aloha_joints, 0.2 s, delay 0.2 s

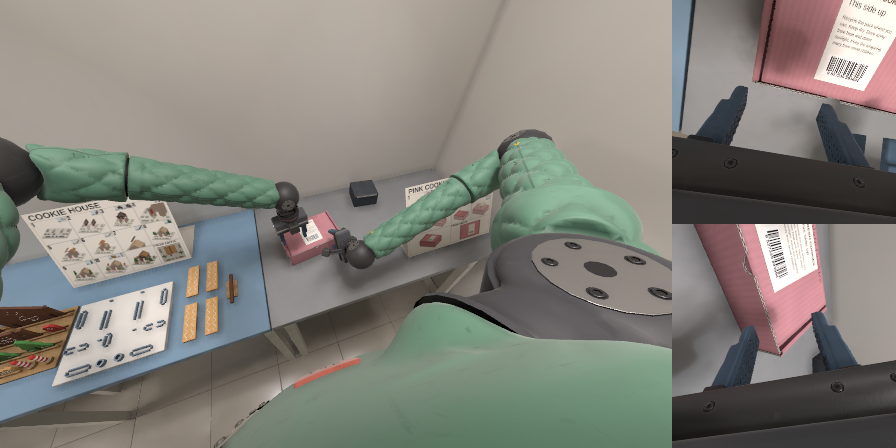R joints 69 62 -122 131 -15 -69 22, 578 -281 120, 81 2 -59, 59 -4 81, 53. L joints 92 9 -121 102 85 -60 94, 628 -145 158, 0 0 -100, -1 -100 0, 69. Torso joints 923. Base. Head -29 50. Camera 131 -44 827, 55 -31 -77, -49 -87 0
[1.609, 0.151, -2.104, 1.779, 1.479, -1.041, 1.639, 0.63, 1.200, 1.080, -2.125, 2.281, -0.268, -1.198, 0.389, 0.48, 0.923, 0.000, 0.000, 0.000, -0.507, 0.874]

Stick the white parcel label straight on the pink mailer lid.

[1.686, 0.316, -2.111, 1.927, 1.492, -1.058, 1.596, 0.73, 1.403, 1.272, -2.146, 2.277, 0.115, -0.879, 0.164, 0.63, 0.924, 0.000, 0.000, 0.000, -0.507, 0.874]
